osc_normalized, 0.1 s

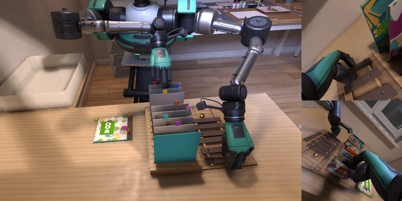R 389 128 159, 12 3 -99, 97 20 12, 11, tips 15 34 124, 24 60 126, 6 60 125, -10 41 66, -22 40 59. L 621 350 25, 1 1 -100, -98 -18 -1, 27, tips 15 -26 124, 24 -68 126, 7 -68 125, -10 -40 66, -22 -39 59. Base. Camera 990 154 570, -76 -11 -64, -12 99 -3

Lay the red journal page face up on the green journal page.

[0.000, 0.000, 0.000, 0.000, 0.000, 0.000, 0.89, -0.006, 0.034, 0.000, 0.000, -0.037, 0.000, 0.000, -0.023, 0.000, 0.000, 0.000, 0.000, 0.000, 0.000, 0.000, 0.000, 0.000, 0.000, 0.000, 0.000, 0.000, 0.55, -0.002, -0.030, 0.000, 0.000, 0.036, 0.000, 0.000, 0.022, 0.000, 0.000, 0.000, 0.000, 0.000, 0.000, 0.000, 0.000, 0.000, 0.000]
